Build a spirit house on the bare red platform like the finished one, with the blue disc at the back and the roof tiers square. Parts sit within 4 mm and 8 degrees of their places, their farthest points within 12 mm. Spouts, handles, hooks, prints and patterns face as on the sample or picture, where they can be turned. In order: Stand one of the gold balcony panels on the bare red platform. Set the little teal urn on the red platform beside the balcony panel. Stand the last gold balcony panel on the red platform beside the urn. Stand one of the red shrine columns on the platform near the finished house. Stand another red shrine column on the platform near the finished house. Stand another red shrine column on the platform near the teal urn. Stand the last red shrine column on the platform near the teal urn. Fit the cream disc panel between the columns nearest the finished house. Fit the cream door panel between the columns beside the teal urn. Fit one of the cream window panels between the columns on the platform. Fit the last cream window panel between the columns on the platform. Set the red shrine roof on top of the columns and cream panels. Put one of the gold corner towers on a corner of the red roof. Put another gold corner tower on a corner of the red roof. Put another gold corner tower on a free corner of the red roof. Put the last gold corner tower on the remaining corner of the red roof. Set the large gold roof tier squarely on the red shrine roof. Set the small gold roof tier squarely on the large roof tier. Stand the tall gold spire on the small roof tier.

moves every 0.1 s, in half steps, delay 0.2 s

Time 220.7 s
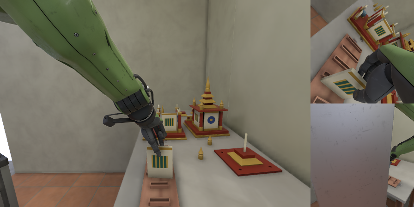C512 R503562356534594496511500599026t515527625i524567625m506567626r490540566e468468281

hold
Rt500506499i500496500m500494499
Rt500506500i500494500m500494500
Ri500494500m500495500
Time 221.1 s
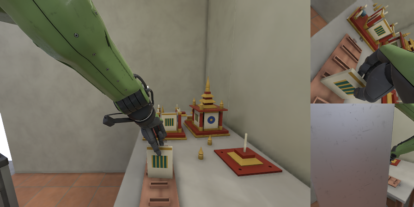C512 R503562356533594496511500599016t515532625i524564626m506561625r490540566e468468281

Rt500504500i500494500m500495500
Rt500505500i500494500m500494500
Rt500501500i500494500m500499500
hold
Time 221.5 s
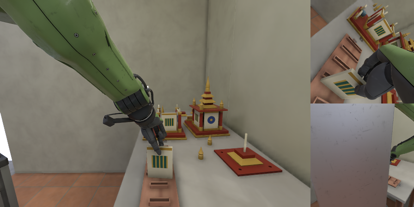C512 R503562356533594496511500599006t515536625i524557626m506556626r490540566e468468281

Rt501510496i499496498m500496497r500501499
Rt502519493i498493497m500491496r500500497
Rt502524490i498491495m499489495
Rt502522491i498490495m499489495r500500497
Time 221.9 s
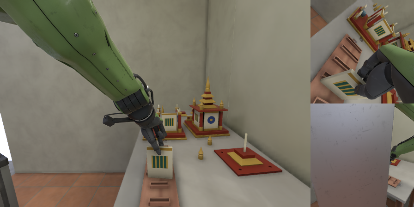C512 R503562356533594496511500599004t516537624i524556626m507555625r490540565e468468281

Ri498489495r500500497
Rr500500497
Rr500500497
hold
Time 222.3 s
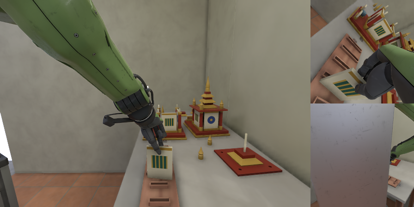C512 R503562356534594496511500599003t516538624i525555625m507555625r490540561e468468281

Rr500498501
hold
hold
Rr500498502
hold
Rr500498502
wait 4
R500484500500494500500
R502466503498490501500
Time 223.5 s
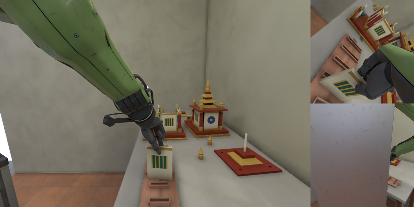C512 R503562356534594496511500599003t516538624i525555625m507555625r490536563e468468281

R512448516498490501500
R520436535501490502500
R524430554502496499500
R527428565500506497500
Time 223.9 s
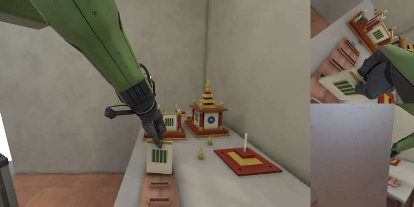C512 R506551360533594498503501600003t516538624i525555625m507555626r490536563e480459280

R527424569502512496500
R527422565505516497500
R524420561506518495500
R524420557507518493500
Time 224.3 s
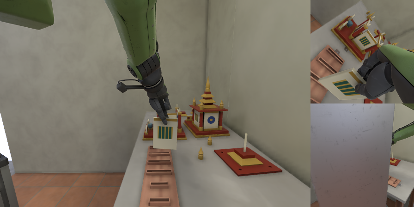C512 R511537372535594497509499600003t516538624i525555625m507555626r490536563e494452287

R519426548507518493500
R515436538508516494500
R510450527506514495500
R507466517505510497500
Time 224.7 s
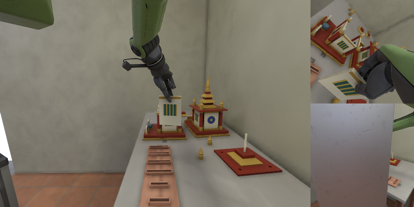C512 R516518384539592498524492597003t516538624i525555625m507555626r490536563e502448293

R503482508
hold
hold
hold
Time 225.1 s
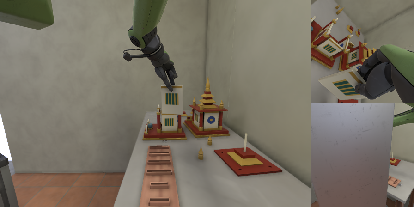C512 R517514386540592498528490595003t516538624i525555625m507555626r490536563e504447295

B501500501
B508500507
B520500518
B534501530
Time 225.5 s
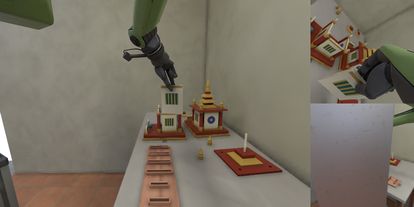C512 R517513387540592499528490596003t516538624i525555625m507555626r490536563e505447296

R505504514 B546502540
R503504515499500498500 B555502547
B559503550
B559503550
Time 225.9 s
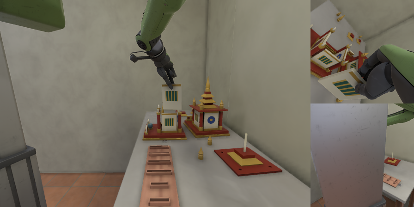C512 R521514419540591503516489598003t516538624i525555625m507555626r490536563e517449325

R496496498500500500500 B555502546
B548502539
B537501532
R499498496 B523501520
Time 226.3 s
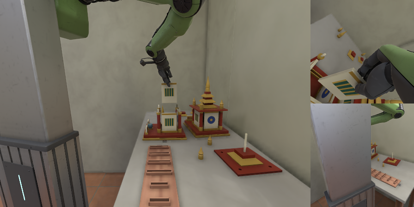C512 R520514454540591508504490599003t516538624i525555625m507555626r490536563e530449365

B509500508
hold
hold
hold
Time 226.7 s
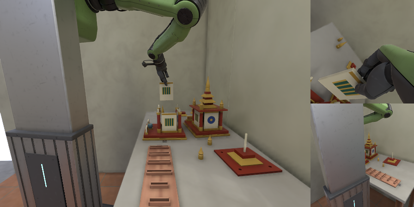C512 R518514469539592510499490600003t516538624i525555625m507555626r490536563e532448376

hold
hold
hold
hold
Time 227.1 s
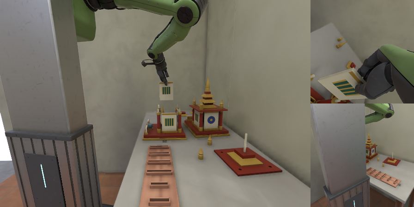C512 R518514468539591510499490599003t516538624i525555625m507555626r490536563e532448375

hold
hold
R509506509502502499500
R513514515505504497500
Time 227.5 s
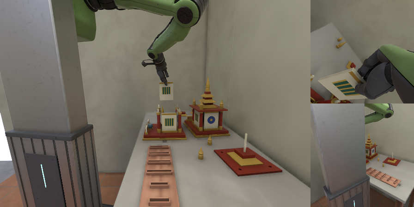C512 R518514467539591510499489599003t516538624i525555625m507555626r490536563e532448375

R510532510503498498500
R504550502502492499500
R500560500502492499500
R498566501502494499500
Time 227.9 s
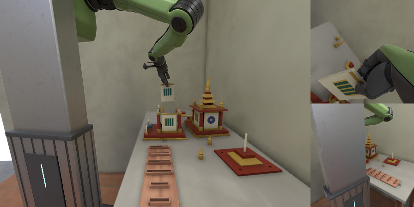C512 R521521469540591513497488599003t516538624i525555625m507555626r490536563e524460371

R500568503
R500568500500500500500
R500566500501502502500
R500562500500504503500
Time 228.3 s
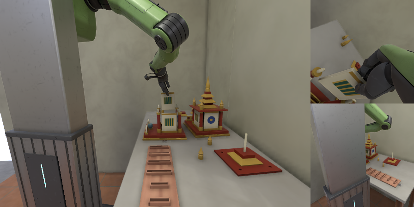C512 R521534470541590514495487599003t516538624i525555625m507555626r490536563e510475368

R501552502
R501540502
R500532500498502501500
R500526500
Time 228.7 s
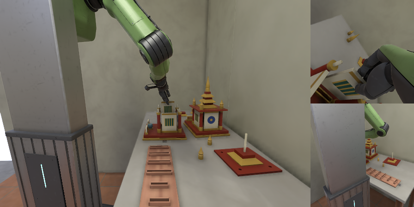C512 R521546470540591513497487599003t516538624i525555625m507555626r490536563e501483370

R500514500
hold
R500500500
hold
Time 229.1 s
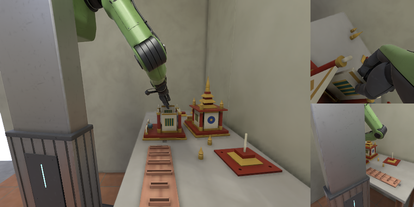C512 R521551470540591512498487599003t516538624i525555625m507555626r490536563e498485371

hold
R498506501503498500500
R497512500
R499512498502498499500
R500510500
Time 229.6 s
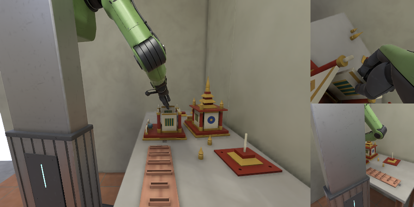C512 R521553470539591514497486599003t516538624i525555625m507555626r490536563e498486371

R496506501
R494502502500500500500
R496500501
R497498500
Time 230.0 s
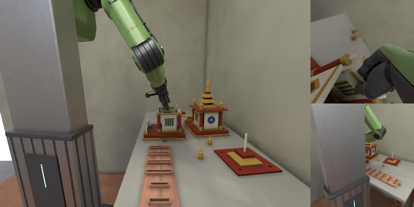C512 R520554470540591514496486599003t516538624i525555625m507555626r490536563e496487371

R497498500
hold
hold
R497502500
R497506500
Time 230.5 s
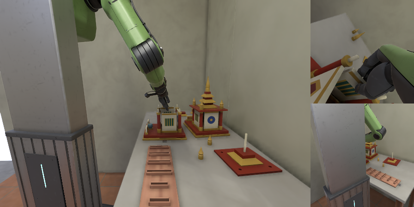C512 R520554470540591514496486599003t516538624i525555625m507555626r490536563e496487371

R500508500
R500508500
hold
hold
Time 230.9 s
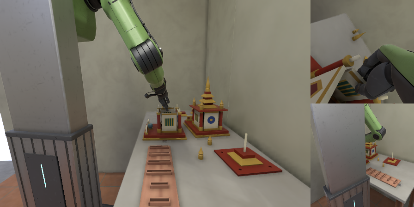C512 R520555470540591514496486599003t516538624i525556625m507555625r490536563e495487372

hold
R503504505496500498500
R505506511494502495500
R505510511494502495500
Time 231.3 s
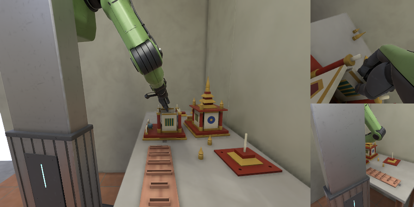C512 R520556470540591513496487599003t516538624i525556625m507555626r490536563e495488372

R503512508495500496500
hold
R500506497
hold
